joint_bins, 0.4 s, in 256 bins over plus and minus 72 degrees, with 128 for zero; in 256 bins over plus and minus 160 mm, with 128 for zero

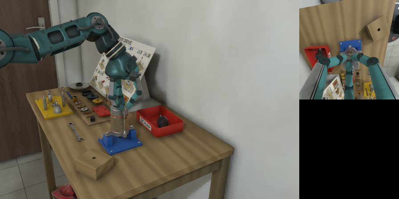R joints -5 22 80 -29 -72 -132, 564 -5 161, 4 1 -100, -76 65 -3, 14, tips 0 -15 152, 13 8 152, -13 7 153. Torso joints 839. Base. Camera 187 -659 494, 54 75 -39, 81 -58 2

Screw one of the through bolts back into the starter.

135 123 135 160 142 74 25 128 128 128 128 128 128 128 128 128 128 128 128 128
